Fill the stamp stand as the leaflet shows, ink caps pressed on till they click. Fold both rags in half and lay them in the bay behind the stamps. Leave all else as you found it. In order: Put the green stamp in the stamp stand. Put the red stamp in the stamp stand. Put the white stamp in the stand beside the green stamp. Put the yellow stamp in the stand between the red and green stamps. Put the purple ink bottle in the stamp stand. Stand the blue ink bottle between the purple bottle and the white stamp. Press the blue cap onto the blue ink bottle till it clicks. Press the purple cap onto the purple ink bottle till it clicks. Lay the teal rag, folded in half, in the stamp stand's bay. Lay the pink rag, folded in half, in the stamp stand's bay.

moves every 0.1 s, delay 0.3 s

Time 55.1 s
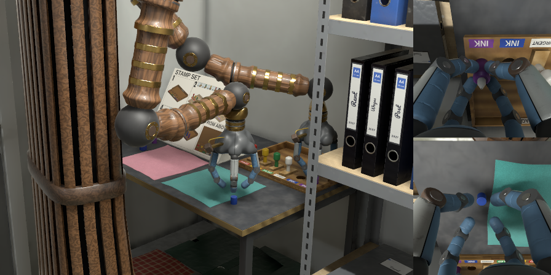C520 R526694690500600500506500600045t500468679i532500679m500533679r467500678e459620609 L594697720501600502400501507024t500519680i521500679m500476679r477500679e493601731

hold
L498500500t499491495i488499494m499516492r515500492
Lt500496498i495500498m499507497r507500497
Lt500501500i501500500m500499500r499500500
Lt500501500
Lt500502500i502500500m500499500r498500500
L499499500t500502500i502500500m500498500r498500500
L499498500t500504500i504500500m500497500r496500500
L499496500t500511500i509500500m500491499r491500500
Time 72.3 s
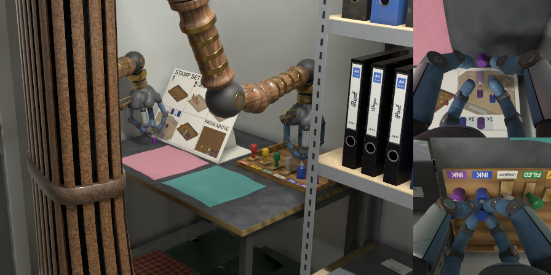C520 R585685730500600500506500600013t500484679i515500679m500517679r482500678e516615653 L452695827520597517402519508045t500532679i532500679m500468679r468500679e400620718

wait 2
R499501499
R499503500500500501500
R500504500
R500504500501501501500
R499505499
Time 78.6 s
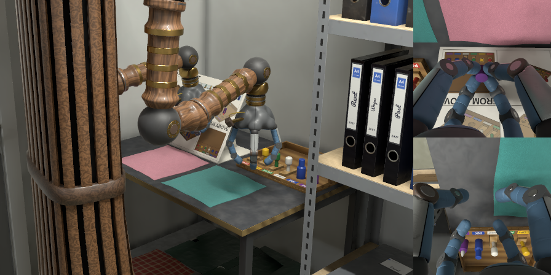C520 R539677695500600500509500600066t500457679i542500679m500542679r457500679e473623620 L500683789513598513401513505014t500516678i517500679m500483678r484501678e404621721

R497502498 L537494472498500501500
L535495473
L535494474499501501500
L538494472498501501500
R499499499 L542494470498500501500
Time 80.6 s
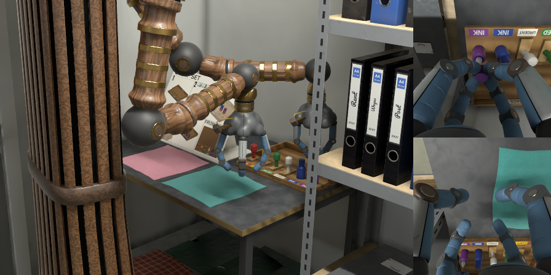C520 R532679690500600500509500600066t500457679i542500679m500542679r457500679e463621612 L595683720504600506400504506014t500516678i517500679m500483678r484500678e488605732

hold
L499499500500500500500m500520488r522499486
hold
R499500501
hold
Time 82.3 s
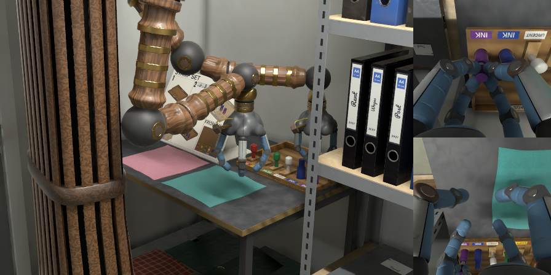C520 R532680690500600500509500600066t500457679i542500679m500542679r457500679e463621612 L595688720505600505400505506014t500516678i517500679m500483678r484500678e489604732

L498503500
hold
hold
hold
Li475503484m500519489r522500487
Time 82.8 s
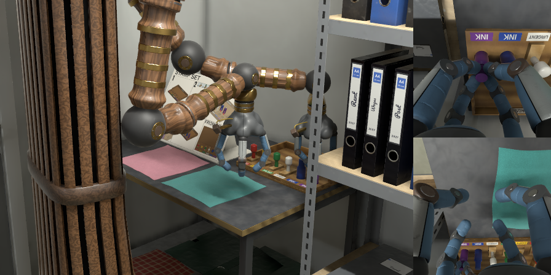C520 R532680690500600500509500600066t500457679i542500679m500542679r457500679e463621612 L595690720505600505400505506014t500516678i517500679m500483678r484500678e489604732

hold
L498500501
hold
hold
L498500501
hold
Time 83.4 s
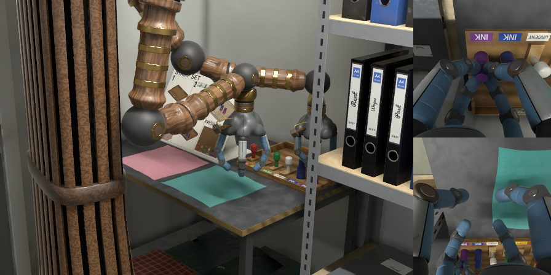C520 R532680690500600500509500600066t500457679i542500679m500542679r457500679e463621612 L595690720505600505400505506014t500516678i517500679m500483678r484501678e489604732

L499501501t500480488i469503479m501525485r528499482
L499504500t500479486i468503477m501526483r529499480
L498507500
L498509501m501526483r529499480
L498511501
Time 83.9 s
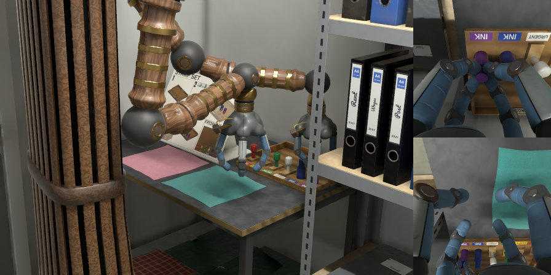C520 R532680690500600500509500600066t500457679i542500679m500542679r457500679e463621612 L595691720505600505400505506013t500516678i517500678m500483678r484500678e489604732

L497513501t500480487i469499479m500529481r529500480
L497516501
L497518501
L497519501
hold
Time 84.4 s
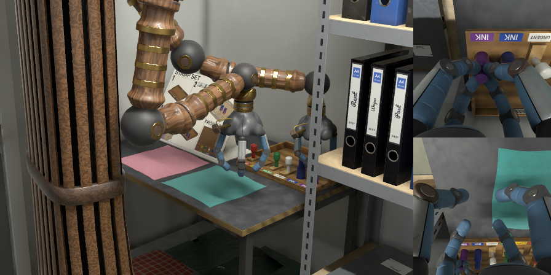C520 R531679690500600500509500600066t500457679i542500679m500542679r457500679e463621613 L595691720506600505400506506013t500516678i517500678m500484677r484501677e490604732

L497518502
hold
hold
L497509502t500489494i484500491m501515491r516499491
L497501502t500499500i499500500m500501500r501500500
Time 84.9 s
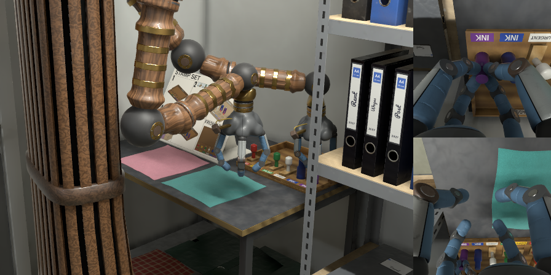C520 R531680690500600500509500600066t500457679i542500679m500542679r457500679e463622613 L595692720506600504400506506013t500516677i516500677m499484677r484501677e490603732

Lt500501500i501500500m500499500r499500500
Lt500502500i501500500r499500500
L497501500t500502499i501500499m500499499r499500499
Lt500503499i502500499m500498499r498500499
L498497500t500510500i509500500m500490500r490500500
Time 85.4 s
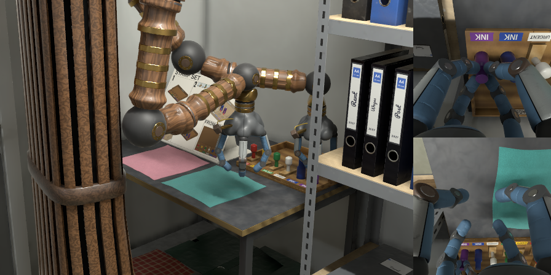C520 R532680690500600500509500600066t500457679i542500679m500542679r457500679e463622613 L595692721505600504400505506017t500518678i519500678m499482678r482501678e489604732

L499495500t500515501i516500501m501484501r483499501
L498489501500501500500t500518501i519500501m501480501r480499501
L494482504499501500500t500515501i517500501m501484501r483499501
L485477509498502501500
L475476515498503502500m500495501
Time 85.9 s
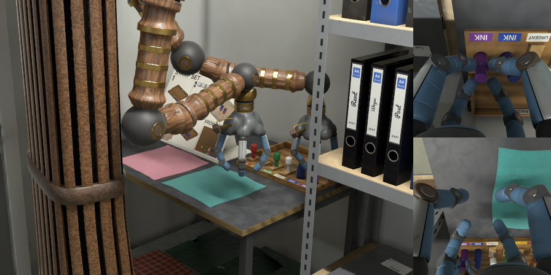C520 R532679690500600500509500600066t500457679i542500679m500542679r457500679e463622612 L594690721505600505400505507046t500533678i532500678m500468678r468500678e488605732

L461482522498504503500
L450490526497505503500
L444497526497505504500
L442501525498504504500
L441503521500502503500
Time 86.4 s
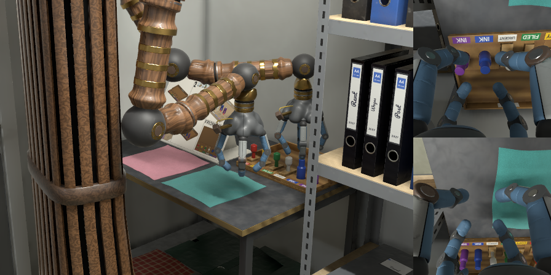C520 R532680690500600500509500600066t500457679i542500679m500542679r457500679e463621612 L581680728503600501401503512065t500542679i543500679m500458679r458500679e477611736

R499501501 L440505518501501503500
R500507507499500499500 L439507515501500503500
R501515514498500498500 L439508514502499503500
R501522521497500498500 L438509512502498503500
R502525524497500497500 L438509511502497502500
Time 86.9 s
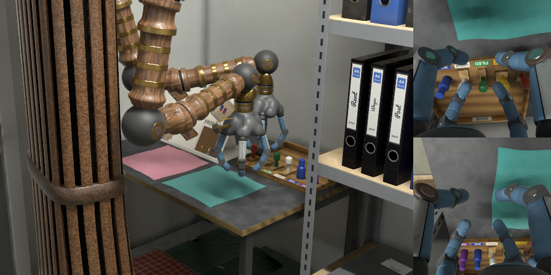C520 R532681691500600500509500600066t500457679i542500679m500542679r457500679e464622613 L546681741498600498401499517065t500542679i543500679m500458679r457500679e443622734

R502522521497500497500 L438510511503497502500
R501517516498500498500 L439510509503498502500
R500509508 L441511508503497501500
L445513507503497501500
L458515506503498501500
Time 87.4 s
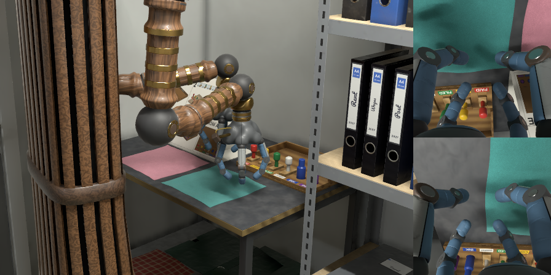C520 R534693702504600493509506599066t500457679i542500679m500542679r457500679e473623620 L512686748496600502401496513065t500542679i543500679m500458679r457500679e413623725

L474516503
L488510501
L497503500
hold
hold
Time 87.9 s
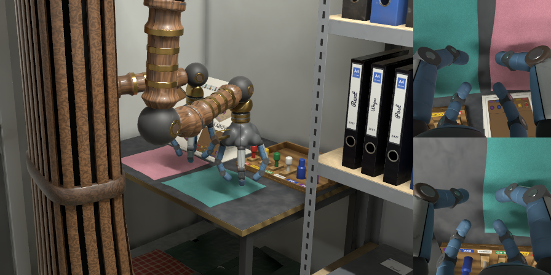C520 R533694703504600494509506599066t500457679i542500679m500542679r457500679e473623621 L492693752495600505401495509065t500542679i543500679m500458679r457500679e396619719

hold
hold
R499499499
L500500499
hold
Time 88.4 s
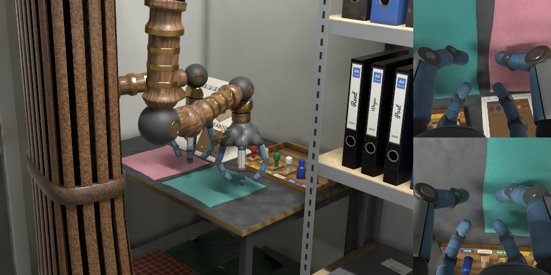C520 R533694703504600494509506599066t500457679i542500679m500542679r457500679e473623621 L492693752495600505401494509065t500542679i543500679m500458679r457500679e396619719

L500499499
R499500499
hold
R500505499 L499506499
R501515498 L500516498
R501523498 L500523497500499500500
R501526499501501499500 L500526498
R501522499 L500522499501500499500
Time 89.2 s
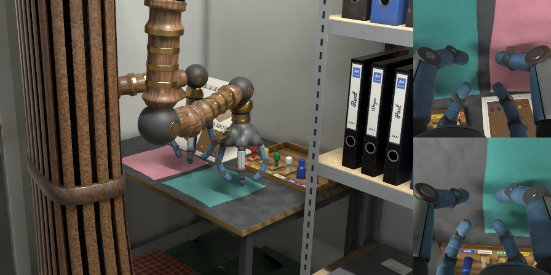C520 R534696703504600494509506599066t500457679i542500679m500542679r457500679e473623620 L493695751495600505401494509065t500542679i543500679m500458679r457500679e397619719

R500515499 L499515499
R499508500 L500508498
R497503501 L501503497
R496502502 L502502496
R495502504i502502501m502502501 L504502495m502498501
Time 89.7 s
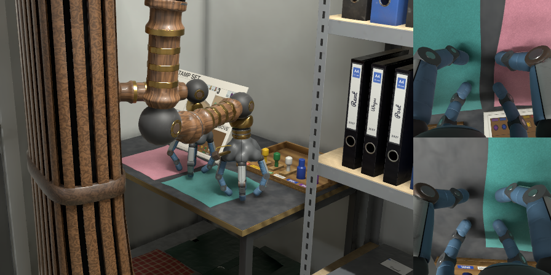C520 R534707703505600494510505599065t500457679i542499679m500542679r457500679e473623621 L493707751495600506401495509065t500542679i542500679m500458679r457500679e398620719

R496502504i504503501 L504501495i503498501m503497501
Rm503505501 Li505497502
Ri506505502 L500501498m504495502
Ri507505502m504507502 Li506496502m504494502
Ri507506502m503507502 Li507496503
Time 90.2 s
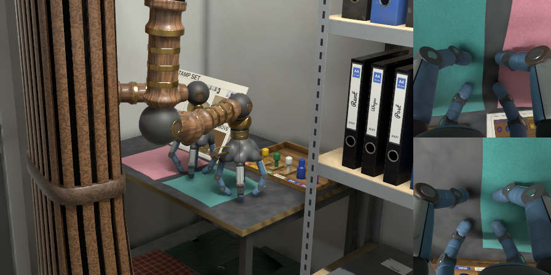C520 R533707704505600495510505599062t500457679i539497678m498539678r457500679e474623621 L494707749495600506401495509062t500542679i539502677m498460678r457500679e398620719

Ri508506502m503507502 Li508496503m505493502
R497502501t500505500i498503502m501498502r506500500 Lt500494500i498498502m502503501r505500500
R497503501t500511500i491501501m501491501r512500499 L501503498499500500500t500489500i492499501m501510501r511500500
R497504501500500501500t500512500i491501501m501490501r513500500 L501504498t500488500i490499501r512500500
R498505500500500501500t500512500i489502500m502488500r513500499 L500504499500500500500t500488500i488497500m502512500r512500500
R498505499500500500500t500511500i488503500m502488500r511500500 L498505498500500500500i488497500m502513500r512500500
R497505498t500505500i490502500m502489500r505500500 L498505498t500495500i494497500r505500500
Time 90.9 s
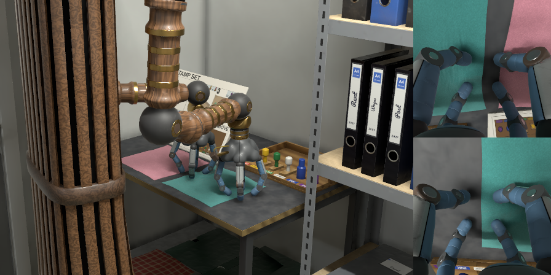C520 R532707705504600495510504599053t500464679i537497679m498537679r464500679e474623621 L495707749496600505400496509053t500535679i536503679m498463679r463500679e399620719

R496505497499500500500t500504500i495501500m502494500r504500500 L497505498499500501500t500496500i494498500m502507499r506500500
R496506497499500501500i496501500m502492499 Lt500499499i498500499r501500499
Rt500504499i495501498m502493497r506500498 L495505497t500496498i492500497m503510496r508500497
R496506496498500501500t500508496i488501494m503486494r512500494 L497505497500500502500t500492496i486500494m503516493r513500494
R496505497498500501500t500500501i499500500m503494499r500501500 L497505497499500501500t500488494i481500490m503522490r518500491
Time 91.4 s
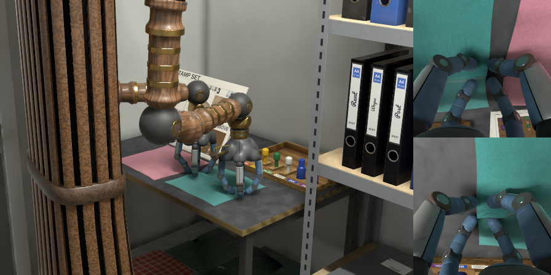C520 R532707706504600498510501600034t500476679i525499679m497529680r476500679e473623621 L497707748499600504400499509035t500524679i525500679m497470680r475500679e398620719

R497504498499500501500t500498501m504496501 L499503499t500489495i483500491m502517491r515500492
R497502499t500498501i502500501m502501501r498500502 Lt500494497i491501495m501509496r508500496
R496503500500499501500t500503499i496500498m502497498r506500498 L501500499499500500500t500497499i495500497m501503498r503501498
Rt500502499i498500499m502500499r505500498 L501499498t500499500i498500499m501501500r501501500
R496503499500500501500t500501500i499500500m501501500r503500499 Lt500501501i500500501m501498502r499501501
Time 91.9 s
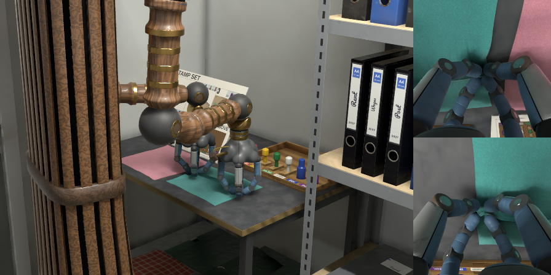C520 R532708706503600498510501599020t500481678i519500677m498520677r479500678e473624621 L496708747498600503400498509010t500516675i513500674m499486673r488499673e398620719

R497502500t500499501i502500501m500503501r499500501 Lt500502502i502500502m501496503r497501502
Rt500498502i503500502m500504502r498500501 Li503500502m501496502r496500502
R498502500r497500501 Lt500503501i504500502m501496502r496500502
Ri503500502 Lt500503501m501496502r496500502
Ri502500501m500502501r500500501 Lr498500502
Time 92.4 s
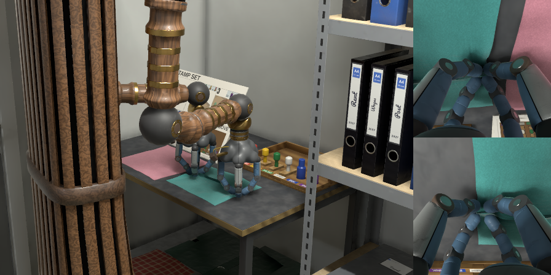C520 R531708706502600498510502600019t500482677i517500676m500521676r483500677e474623621 L496708747498600502400498509014t500517676i514500675m499483675r486500675e398620719

Rt500505498i493500497m500493497r509500496 Lt500495498i494500497m500506497r507500496
R497502500t500512493i483500490m500483490r519500489 L500501499500500499500t500488494i483500490m500516491r518500490
R497502500501500501500t500519488i474500482m500473483r528500481 Lt500482490i476500484m500524485r525500483
Ri477499485m501478486r522500485 L500499499499500499500
R499500500501500500500r518500488
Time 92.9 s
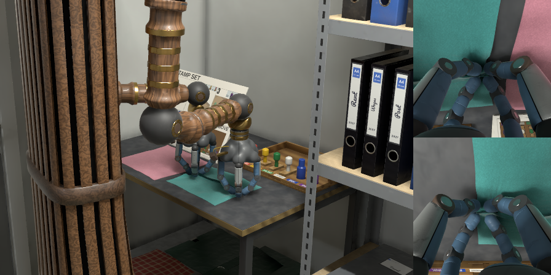C520 R531708706501600498509502600012t500485676i514501675m499516675r488500675e474624621 L496708747499600502400499509010t500515675i513500674m499485674r487499675e398620719

R499500500501500500500t500512493r517501489 Li479500486r521502486
Rt500512492i479502486 L499500499
R499501500 L500500498
R498501500t500513492i479502486 L500500499499500499500
L500500499
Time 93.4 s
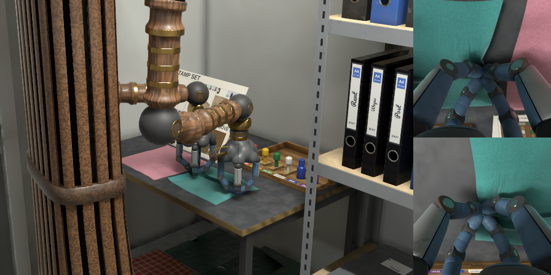C520 R531708707501600499509500600005t500488674i512498674m498513673r492499672e473623621 L497708746500600501400499509006t500513675i512500674m498488673r489499674e398620719

L500500499500500500500
hold
Ri478502486
R499500500
R499500500501500501500m502481488 L499499500
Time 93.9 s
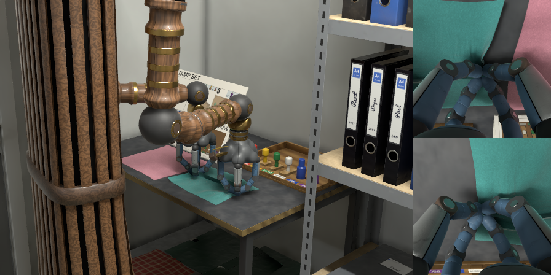C520 R530708707501600499510500600004t500489675i512498674m498513673r492499672e473623621 L497708746500600500400500509006t500513675i512500674m498488673r489499674e398620719

R499500500
R499498500r519501487 L499498499
R499497500i478502485 L499497499
R499494500t500513491 L499494500
R499490499 L499490500
R499484499 L499484499
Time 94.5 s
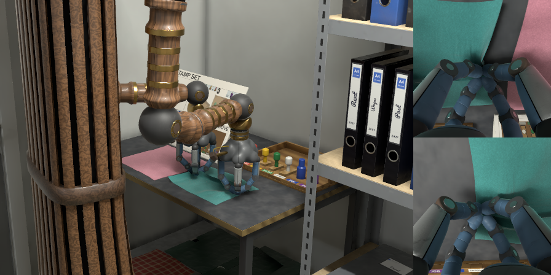C520 R530707707500600500510500600004t500489675i511498674m497512673r491500673e473623621 L497707746500600500400500509006t500513675i512500674m498488673r489499674e398620719

R499478499 L499479499
R499476499 L500476499
R499476499 L500476499
R500484500 L499484500
hold
